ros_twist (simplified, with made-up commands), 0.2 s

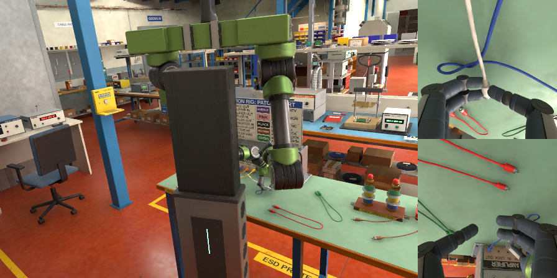R 302 -240 110, 28 0 -96, 0 100 0, 27, tips 0 -23 130, 12 21 130, -12 21 130. L 414 -146 25, -20 -19 -96, 68 -73 0, 4, tips 0 9 126, 12 -13 130, -12 -12 131. Base. Camera -1006 -353 838, 88 33 -33, 32 -94 -9

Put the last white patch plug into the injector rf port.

right_twist: {linear: {x: 0.000, y: 0.000, z: 0.000}, angular: {x: 0.00, y: 0.00, z: 0.00}}
right_gripper: {position: 0.027}
right_thumb: {thumb_x: 0.000, thumb_y: 0.000, thumb_z: 0.000}
right_index: {index_x: 0.000, index_y: 0.000, index_z: 0.000}
right_middle: {middle_x: 0.000, middle_y: 0.000, middle_z: 0.000}
left_twist: {linear: {x: 0.020, y: 0.026, z: 0.190}, angular: {x: 0.26, y: -0.23, z: -0.77}}
left_gripper: {position: 0.000}
left_thumb: {thumb_x: 0.000, thumb_y: 0.005, thumb_z: 0.005}
left_index: {index_x: 0.000, index_y: -0.005, index_z: 0.005}
left_middle: {middle_x: 0.000, middle_y: -0.005, middle_z: 0.000}
cmd_vel: {linear: {x: 0.000, y: 0.000}, angular: {z: 0.00}}
